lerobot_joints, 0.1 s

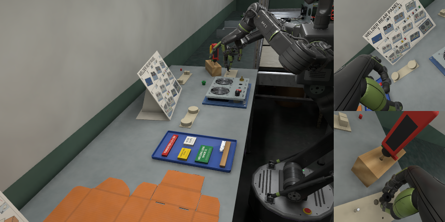R joints 87 64 -100 109 46 -81 97, 502 -373 70, 2 -2 -100, 71 -71 3, 14, tips 15 30 125, 24 59 125, 7 59 125, -10 42 56, -22 42 51. L joints 127 69 -90 122 90 -90 54, 404 265 329, -1 -1 -100, -100 1 1, 61, tips 14 -6 125, 19 -31 88, 4 -132 119, -9 -33 67, -19 -34 62. Torso joints 425. Base. Camera 239 1443 690, 34 -81 -47, -93 -35 -7
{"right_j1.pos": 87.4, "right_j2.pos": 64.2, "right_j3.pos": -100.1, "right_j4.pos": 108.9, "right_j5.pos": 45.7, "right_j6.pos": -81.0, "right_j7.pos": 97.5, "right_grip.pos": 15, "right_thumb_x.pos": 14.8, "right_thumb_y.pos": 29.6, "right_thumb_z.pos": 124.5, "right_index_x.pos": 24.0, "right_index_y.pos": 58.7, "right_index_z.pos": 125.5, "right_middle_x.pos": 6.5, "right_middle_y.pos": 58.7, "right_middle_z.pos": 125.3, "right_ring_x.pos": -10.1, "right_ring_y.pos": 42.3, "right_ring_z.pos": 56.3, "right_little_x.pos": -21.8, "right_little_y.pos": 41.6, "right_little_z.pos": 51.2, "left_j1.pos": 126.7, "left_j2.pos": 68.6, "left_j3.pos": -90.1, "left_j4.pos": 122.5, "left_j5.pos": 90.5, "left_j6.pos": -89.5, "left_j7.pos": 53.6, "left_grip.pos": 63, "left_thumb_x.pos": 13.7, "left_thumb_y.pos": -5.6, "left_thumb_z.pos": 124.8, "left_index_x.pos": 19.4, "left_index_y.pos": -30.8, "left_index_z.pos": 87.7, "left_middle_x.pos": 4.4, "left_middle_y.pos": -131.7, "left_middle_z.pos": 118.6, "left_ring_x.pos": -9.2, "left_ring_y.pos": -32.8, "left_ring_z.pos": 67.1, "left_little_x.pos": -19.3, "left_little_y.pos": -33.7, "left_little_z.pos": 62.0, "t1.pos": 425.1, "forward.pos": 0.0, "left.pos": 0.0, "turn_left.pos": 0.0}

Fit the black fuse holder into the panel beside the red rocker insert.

{"right_j1.pos": 88.4, "right_j2.pos": 64.5, "right_j3.pos": -99.3, "right_j4.pos": 109.5, "right_j5.pos": 46.6, "right_j6.pos": -82.2, "right_j7.pos": 96.6, "right_grip.pos": 0, "right_thumb_x.pos": 15.8, "right_thumb_y.pos": 43.7, "right_thumb_z.pos": 120.4, "right_index_x.pos": 22.8, "right_index_y.pos": 52.8, "right_index_z.pos": 123.6, "right_middle_x.pos": 5.9, "right_middle_y.pos": 52.5, "right_middle_z.pos": 122.7, "right_ring_x.pos": -10.2, "right_ring_y.pos": 42.7, "right_ring_z.pos": 55.8, "right_little_x.pos": -21.1, "right_little_y.pos": 40.8, "right_little_z.pos": 51.8, "left_j1.pos": 126.7, "left_j2.pos": 68.6, "left_j3.pos": -90.1, "left_j4.pos": 122.5, "left_j5.pos": 90.5, "left_j6.pos": -89.6, "left_j7.pos": 53.6, "left_grip.pos": 63, "left_thumb_x.pos": 13.8, "left_thumb_y.pos": -5.3, "left_thumb_z.pos": 124.8, "left_index_x.pos": 19.4, "left_index_y.pos": -30.8, "left_index_z.pos": 87.6, "left_middle_x.pos": 4.4, "left_middle_y.pos": -131.7, "left_middle_z.pos": 118.7, "left_ring_x.pos": -9.7, "left_ring_y.pos": -32.6, "left_ring_z.pos": 67.1, "left_little_x.pos": -18.4, "left_little_y.pos": -33.8, "left_little_z.pos": 62.1, "t1.pos": 425.0, "forward.pos": 0.0, "left.pos": -0.1, "turn_left.pos": 0.0}
